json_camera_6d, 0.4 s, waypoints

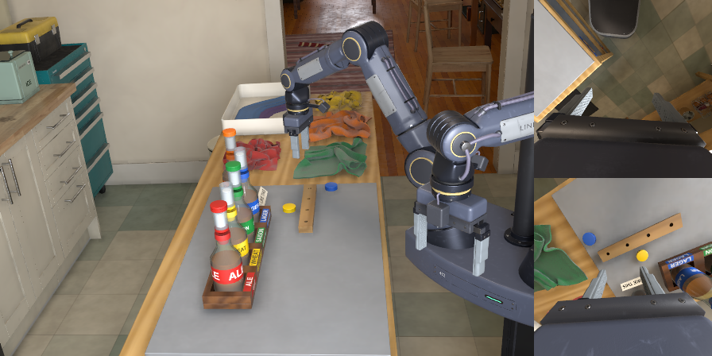R 101 -85 1967, 8 90 43, -44 42 -80, 60. L 317 133 1142, 9 90 43, 63 29 -72, 110. Base. Camera 1829, -9 -90 -43
{"right": {"position": [0.101, -0.085, 1.967], "rotation": [0.896, 0.121, -0.427, -0.435, 0.421, -0.795], "gripper": 0.060}, "left": {"position": [0.317, 0.133, 1.142], "rotation": [0.773, -0.336, 0.538, 0.628, 0.286, -0.724], "gripper": 0.110}, "base": [0.000, 0.000, 0.000]}

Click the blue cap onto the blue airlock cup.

{"right": {"position": [0.195, -0.011, 2.078], "rotation": [0.873, 0.140, -0.467, -0.480, 0.414, -0.773], "gripper": 0.060}, "left": {"position": [0.317, 0.133, 1.142], "rotation": [0.773, -0.334, 0.539, 0.628, 0.287, -0.723], "gripper": 0.110}, "base": [0.000, 0.000, 0.001]}
